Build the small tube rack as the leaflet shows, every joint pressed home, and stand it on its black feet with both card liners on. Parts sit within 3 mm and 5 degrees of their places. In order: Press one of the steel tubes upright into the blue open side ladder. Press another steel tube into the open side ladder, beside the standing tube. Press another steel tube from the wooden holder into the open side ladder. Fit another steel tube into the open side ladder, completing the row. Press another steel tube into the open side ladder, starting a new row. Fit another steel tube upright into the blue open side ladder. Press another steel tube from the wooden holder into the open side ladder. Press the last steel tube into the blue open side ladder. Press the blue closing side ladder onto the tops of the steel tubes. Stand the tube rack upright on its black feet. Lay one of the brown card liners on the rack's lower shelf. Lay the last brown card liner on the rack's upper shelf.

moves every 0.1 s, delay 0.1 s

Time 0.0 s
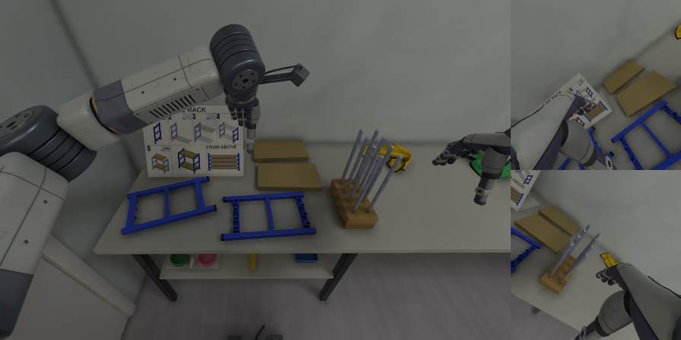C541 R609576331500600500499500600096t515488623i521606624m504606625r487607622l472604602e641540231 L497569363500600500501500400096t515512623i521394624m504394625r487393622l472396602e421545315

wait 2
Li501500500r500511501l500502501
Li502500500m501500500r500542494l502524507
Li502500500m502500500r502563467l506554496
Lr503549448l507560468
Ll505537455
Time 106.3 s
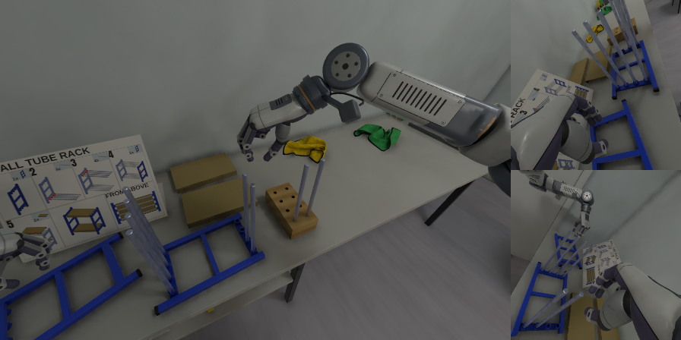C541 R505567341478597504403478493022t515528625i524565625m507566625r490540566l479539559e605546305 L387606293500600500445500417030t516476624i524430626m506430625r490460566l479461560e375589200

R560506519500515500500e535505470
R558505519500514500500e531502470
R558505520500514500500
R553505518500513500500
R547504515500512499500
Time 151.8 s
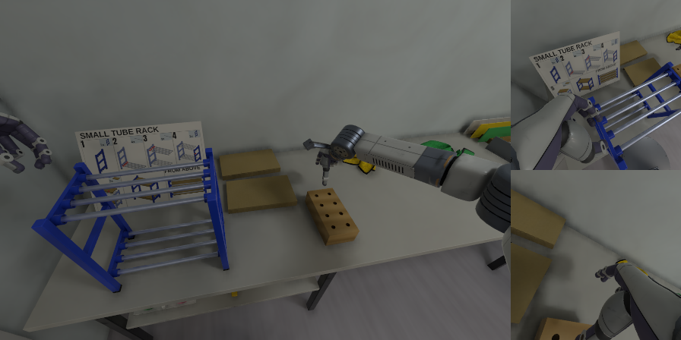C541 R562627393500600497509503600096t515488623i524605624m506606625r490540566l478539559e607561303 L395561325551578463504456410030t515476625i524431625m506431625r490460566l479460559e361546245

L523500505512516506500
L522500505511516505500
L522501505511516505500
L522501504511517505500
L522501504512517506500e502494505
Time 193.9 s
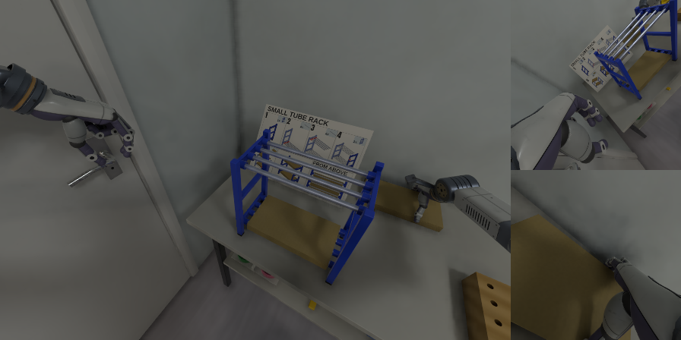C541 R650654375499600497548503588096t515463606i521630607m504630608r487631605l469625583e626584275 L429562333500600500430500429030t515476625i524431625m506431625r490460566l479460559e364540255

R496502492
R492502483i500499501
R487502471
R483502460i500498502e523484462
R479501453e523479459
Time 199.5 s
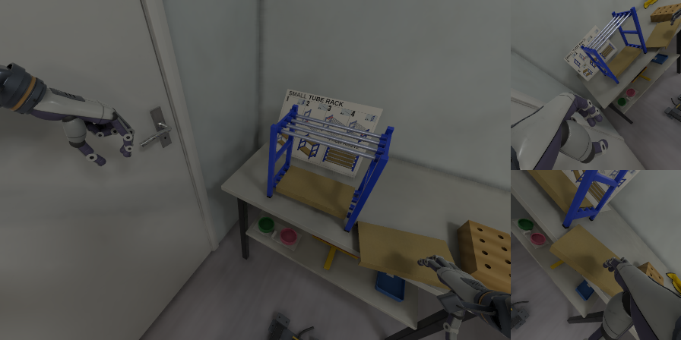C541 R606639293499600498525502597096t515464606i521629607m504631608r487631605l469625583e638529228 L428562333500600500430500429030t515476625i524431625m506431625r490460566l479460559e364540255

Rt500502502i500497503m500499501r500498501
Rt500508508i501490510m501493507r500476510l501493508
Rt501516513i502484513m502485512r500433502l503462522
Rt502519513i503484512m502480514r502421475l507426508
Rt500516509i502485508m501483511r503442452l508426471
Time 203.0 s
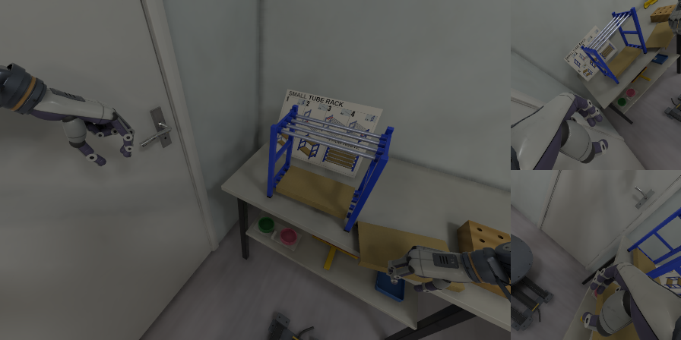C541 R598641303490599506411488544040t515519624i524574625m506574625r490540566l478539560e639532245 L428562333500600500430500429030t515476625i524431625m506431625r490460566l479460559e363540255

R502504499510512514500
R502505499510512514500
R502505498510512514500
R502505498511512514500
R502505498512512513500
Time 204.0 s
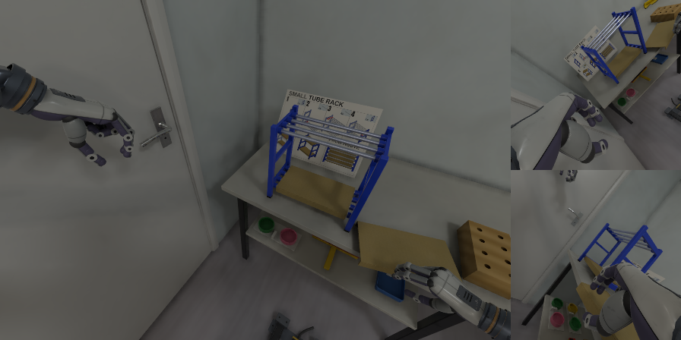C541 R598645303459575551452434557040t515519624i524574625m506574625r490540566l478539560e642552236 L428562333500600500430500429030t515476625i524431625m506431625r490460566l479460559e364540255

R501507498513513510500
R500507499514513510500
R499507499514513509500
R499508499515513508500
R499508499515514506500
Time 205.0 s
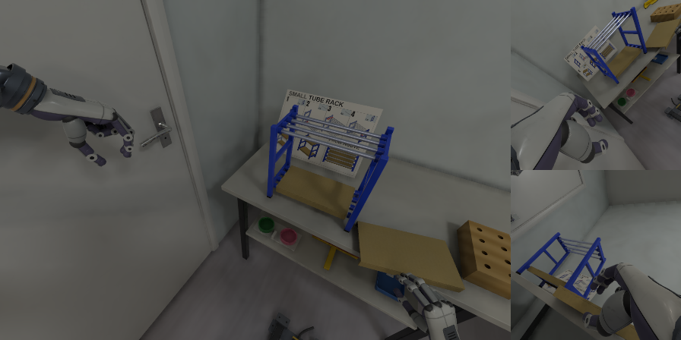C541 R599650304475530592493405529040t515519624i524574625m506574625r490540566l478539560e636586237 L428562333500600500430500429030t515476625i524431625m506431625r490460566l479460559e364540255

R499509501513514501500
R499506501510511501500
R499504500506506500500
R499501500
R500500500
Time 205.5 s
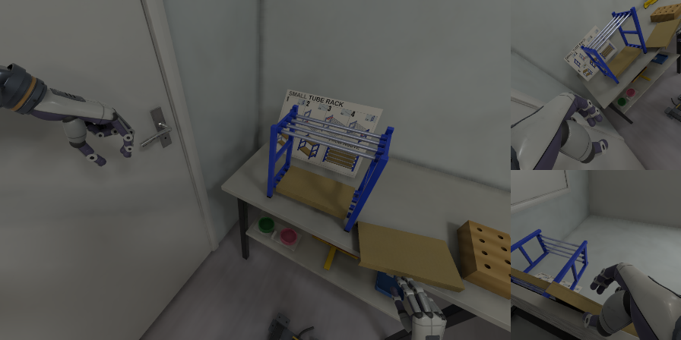C541 R599653304496510599500400510040t515519624i524574625m506574625r490540566l478539560e628601236 L428562333500600500430500429030t515476625i524431625m506431625r490460566l479460559e364540255

hold
hold
R499500508
R498500515
R499500518
R501500516
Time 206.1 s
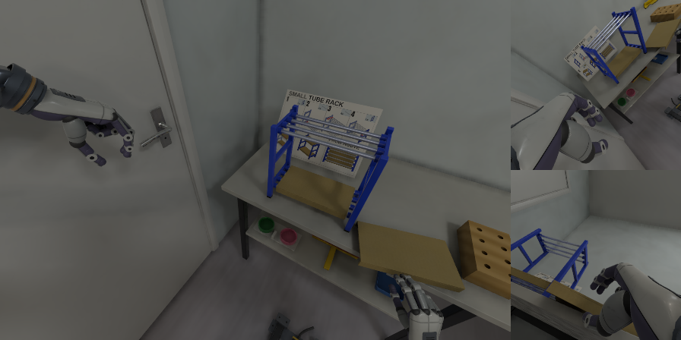C541 R598653307497509600499400509040t515519624i524574625m506574625r490540566l478539560e628601237 L428562333500600500430500429030t515476625i524431625m506431625r490460566l479460559e364540255

R503500515
R504500513
R503500508
hold
hold
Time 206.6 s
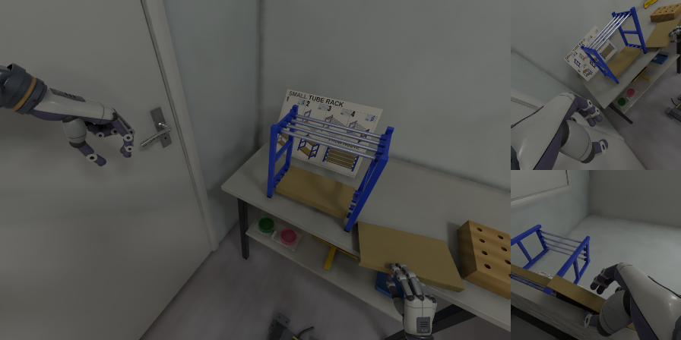C541 R600654313497509600499400509040t515519624i524574625m506574625r490540566l478539560e627602239 L428562333500600500430500429030t515476625i524431625m506431625r490460566l479460559e364540255

hold
R500500500t500505500i500495500m500495500
hold
Ri500495500m500495500
Rt500504500i500495500m500495500
Ri500495500m500495500
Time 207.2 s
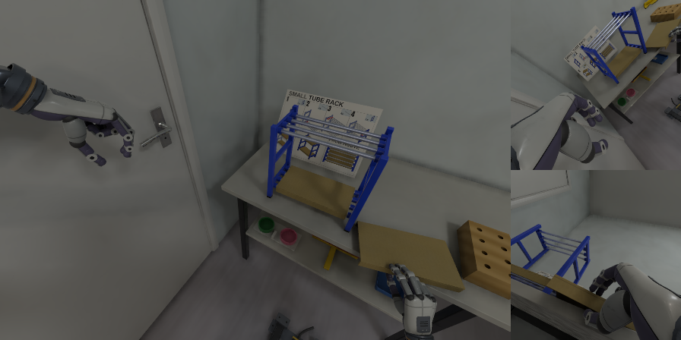C541 R600654314497509600499400509029t515524624i524569625m506569625r490540566l478539560e627602239 L428562333500600500430500429030t515476625i524431625m506431625r490460566l479460559e364540255

Rt499503500i500495500m500495500
Rt499500500i500499500m500499500
Rt500505499i500499499m500498499r500500499l501500499
Rt501509498i499497499m500496498r500500497l501500497
hold
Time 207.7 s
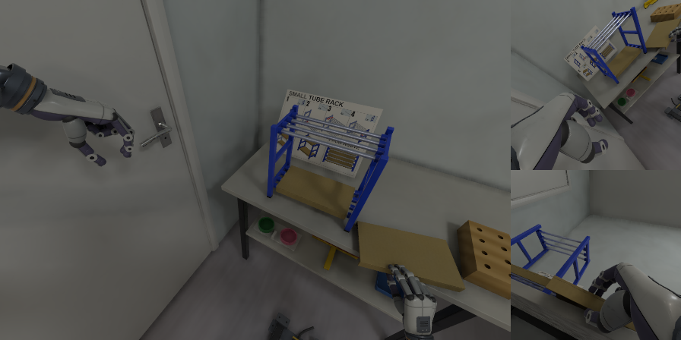C541 R600653314497509600499400509024t515526624i524565625m506566626r490540566l479539559e627602239 L428562333500600500430500429030t515476625i524431625m506431625r490460566l479460559e364540255

Ri499495499m500495498r500500497l501500497
Rr500500497l501501497
Rr500500497
Rt501508498i500496499r500500497l500500498
Rr500500497l500500498
R500498500
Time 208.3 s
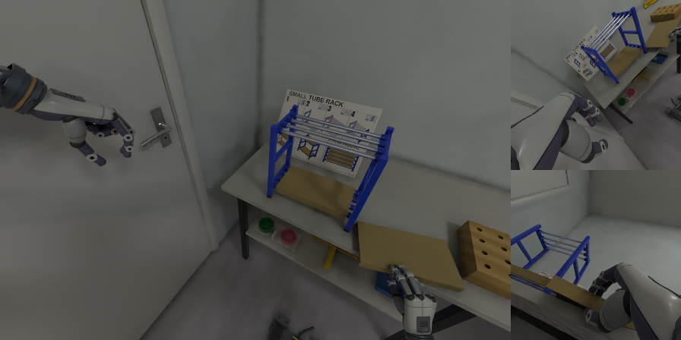C541 R600653314497509600499400509023t515527624i524565625m507565625r490540560l479540554e627602239 L428562333500600500430500429030t515476625i524431625m506431625r490460566l479460559e364540255

R500487500
R500473501r500501498l500501498
R502460506500502500500
R504453511500503500500
R506448516500504500500r499501499l500501499
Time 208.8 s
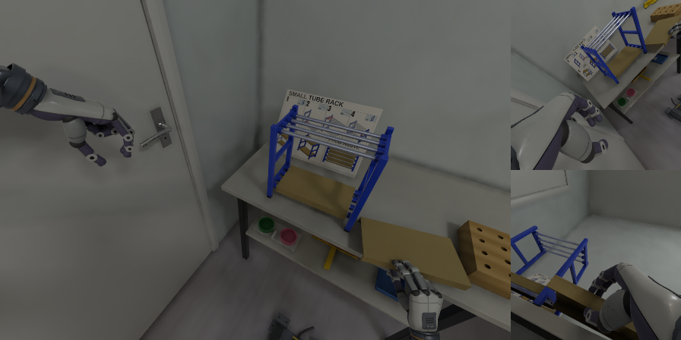C541 R600645314498509600500400509023t516527624i524565625m507565625r490541557l479540552e632595238 L428562333500600500430500429030t515476625i524431625m506431625r490460566l479460559e364540255

R507446520500505500500
R508445523501506500500
R508444523501506500500r500502499
R508444523501506500500
R508444522500506500500
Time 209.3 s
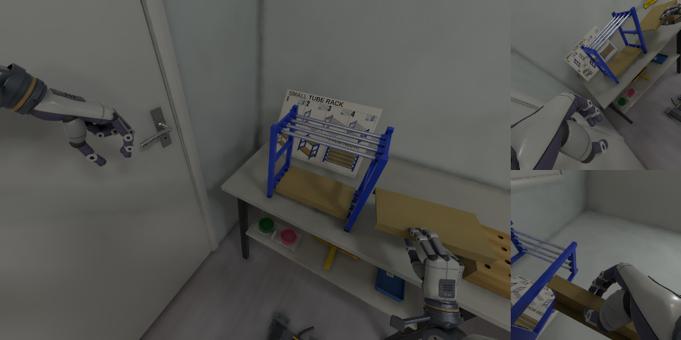C541 R604618324507509599501400509023t516527624i524565625m507565625r490542556l478541551e639577239 L428562333500600500430500429030t515476625i524431625m506431625r490460566l479460559e364540255

R508444523500506500500
R507444523500506500500
R506445523501506500500
R502444522501506500500
R491447520500505500500
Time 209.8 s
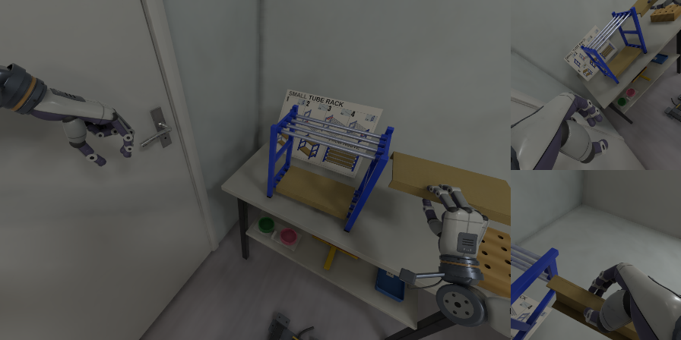C541 R607591335517509598502400509023t516527624i524565625m507565625r490543556l478541551e642560239 L428562333500600500430500429030t515476625i524431625m506431625r490460566l479460559e364540255

R477450518500503500500
R463459516
R453467515
R447480516e490551528
R444490518
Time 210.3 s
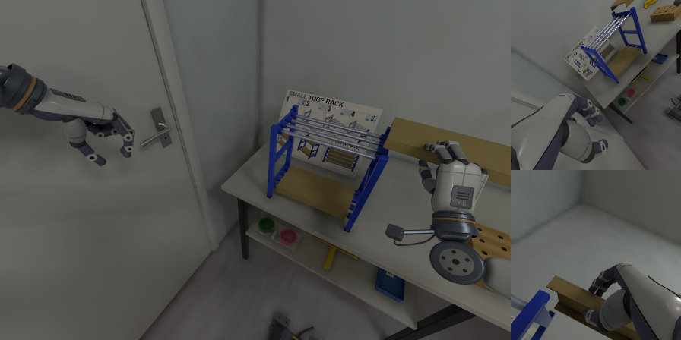C541 R595569344522509597502400509023t516527624i524565625m507565625r490543556l478541551e642562241 L429562333500600500430500429030t515476625i524431625m506431625r490460566l479460559e364540255

R442496520
R443499520
R444500520
R446501521
R450502525
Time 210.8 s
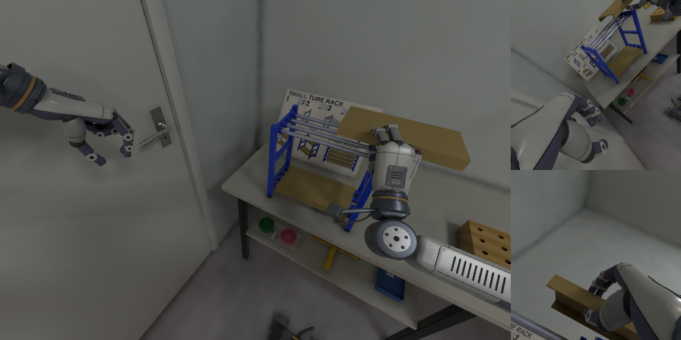C541 R568566353522509597502400509023t516527624i524565625m507565625r490543556l478541551e629591261 L428562333500600500430500429030t515476625i524431625m506431625r490460566l479460559e364540255

R456502529e459524540
R460502531e461517537
R462502532t499508498m499497499e461512534
R465506531e463510529
R471509528
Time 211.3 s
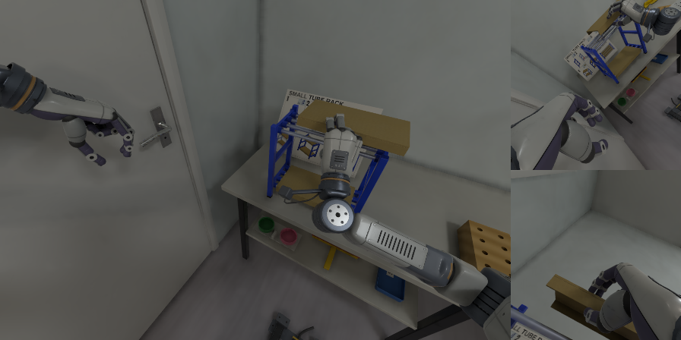C541 R546567367522509597502400509023t516527624i524565625m506565625r490543556l478541551e608604280 L428562333500600500430500429030t515476625i524431625m506431625r490460566l479460559e364540255

R484515522
R497517514
R503513507
R502506502
hold
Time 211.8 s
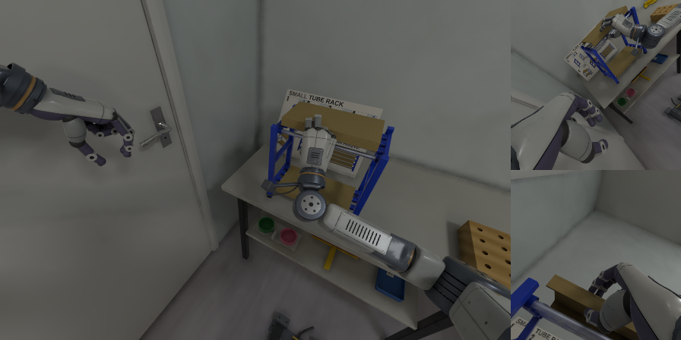C541 R538572376522509597502400509023t515527624i524565625m506565625r490543556l478541551e599607286 L429562333500600500430500429030t515476625i524431625m506431625r490460566l479460559e364540255

hold
hold
R501504500499501500500
R501507500497502500500
R500508500496502501500
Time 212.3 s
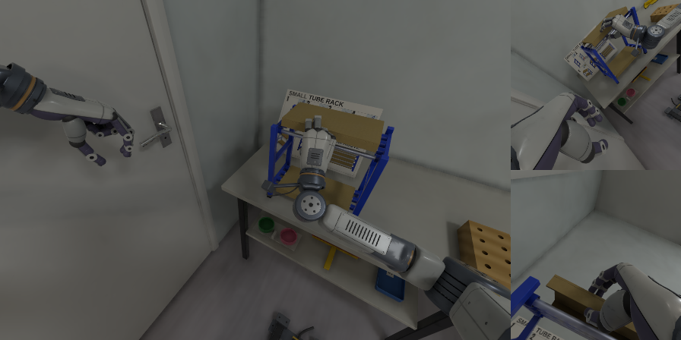C541 R539573377521509597502400509023t515527624i524565625m506565625r490543556l478541551e599607286 L428562333500600500430500429030t515476625i524431625m506431625r490460566l479460559e364540255

R500506500496501502500
R500508499
R500510499
R499511499501500499500
R499508500502500498500
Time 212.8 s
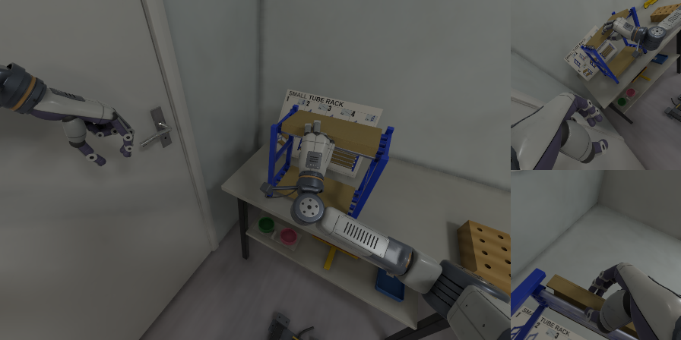C541 R539578376523514596504401514023t515528624i524565625m506565625r490543556l478541551e598609285 L428562333500600500430500429030t515476625i524431625m506431625r490460566l479460559e364540255

R499505500503500498500
R500504499504500498500
R500504499504500498500
R500505500503500498500
R500504500503500498500
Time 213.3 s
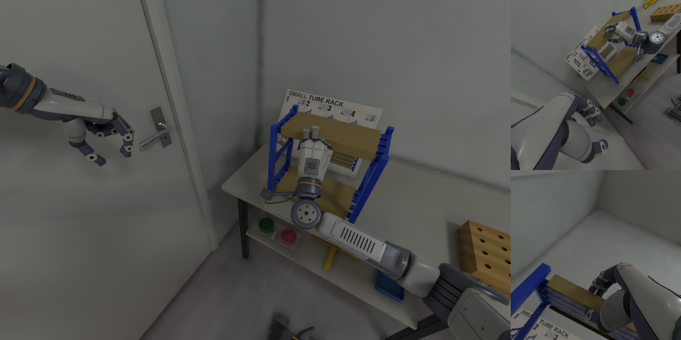C541 R539580376524509597501400509023t515527624i524565625m506565625r490543556l478541551e598610284 L428562333500600500430500429030t515476625i524431625m506431625r490460566l479460559e364540255

R500505500503500498500
R500505500503500498500
R501506501
hold
R501502501
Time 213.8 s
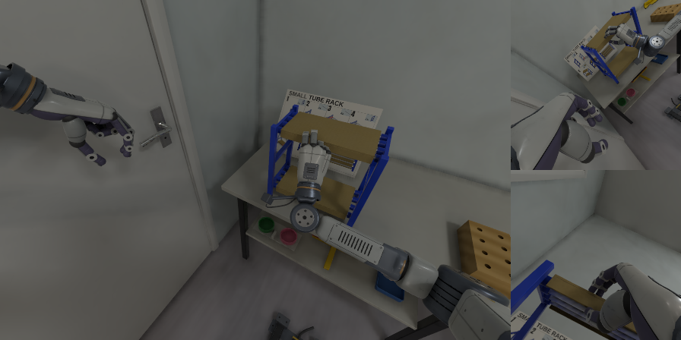C541 R539583376524504597498400504023t515527624i524565625m506565625r490543556l478541551e598610283 L428562333500600500430500429030t515476625i524431625m506431625r490460566l479460559e364540255

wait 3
Rt500503499i499497499m500498499
Rt501500500i500499500m500499500
Rt500498500i500502500m500502500
Rt500496500i500505500m500505500
Rt499494500i500508500m500508500r500499502l500499501
Ri500506500r500497503l501498505
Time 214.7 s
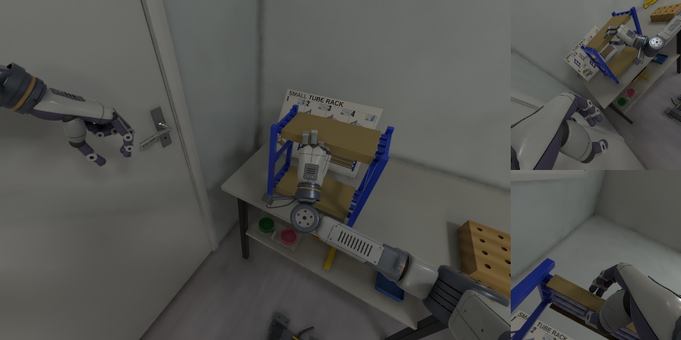C541 R539583376524504597498400504030t515524624i524569625m506569625r490543556l478541551e598610283 L428562333500600500430500429030t515476625i524431625m506431625r490460566l479460559e364540255

Rt500498501r500498506l500499504
Rr500499504l500499503
Rl500499504
Rr500500502l501499504
R496500494r500500502
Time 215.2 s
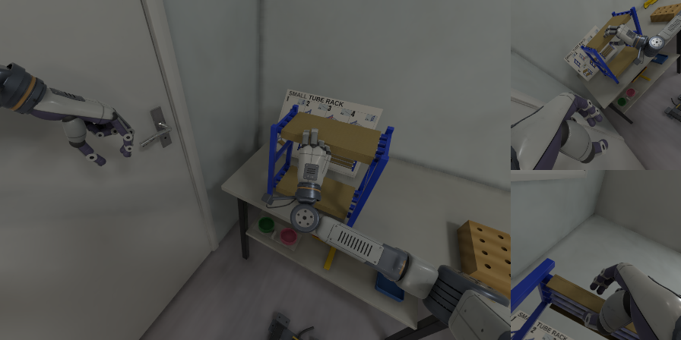C541 R539583376524504597498400504038t515520625i524573625m506574626r490540562l478539557e598610283 L428562333500600500430500429030t515476625i524431625m506431625r490460566l479460559e364540255

R489500483r500500502e499503498
R484500473r500500502l500500501
R482500468r500500502
R487500463r500500502
R495500455
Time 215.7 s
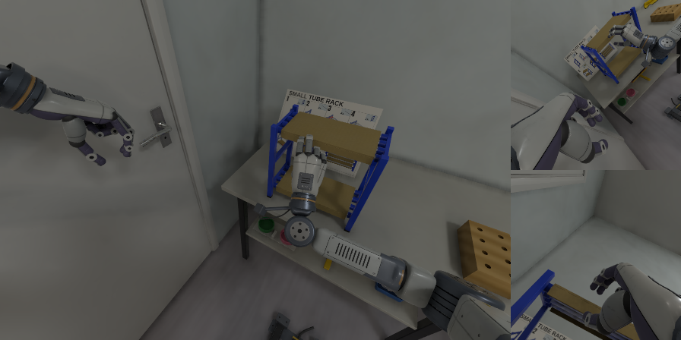C541 R533583366524504597498400504038t515520625i524573625m506574626r490540565l478539559e597612281 L428562333500600500430500429030t515476625i524431625m506431625r490460566l479460559e364540255

R504500452e515504479
R509500456501500500500
R508500470
R504501485
R501500497
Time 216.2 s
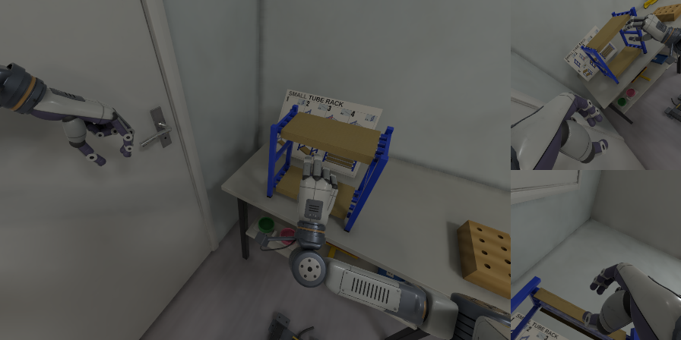C541 R535583347524503597498400504038t515520625i524573625m506574626r490540566l478539559e603615273 L428562333500600500430500429030t515476625i524431625m506431625r490460566l479460559e364540256

hold
hold
hold
hold
hold
